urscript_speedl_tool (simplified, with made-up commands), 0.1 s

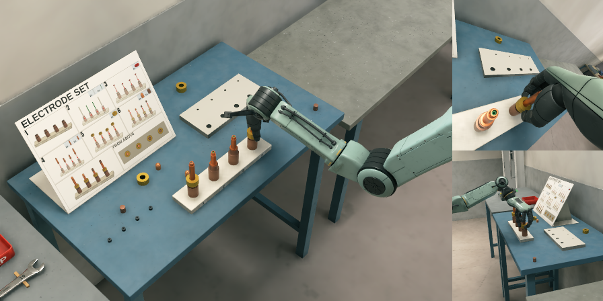R 87 1314 1286, 0 100 1, 2 -1 100, 24, tips 12 32 148, 31 77 150, 7 73 148, -14 52 67. Base. Camera 1402, 0 74 68, 100 0 0

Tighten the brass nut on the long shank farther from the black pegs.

speedl(in_tool([0.000, 0.000, 0.000, 0.00, 0.00, 0.00]), a=5)
rq_move(199)
set_thumb([0.000, 0.000, 0.000])
set_index([0.000, 0.000, 0.000])
set_middle([0.000, 0.000, 0.000])
set_ring([0.000, 0.000, 0.000])
set_base([0.000, 0.000, 0.00])
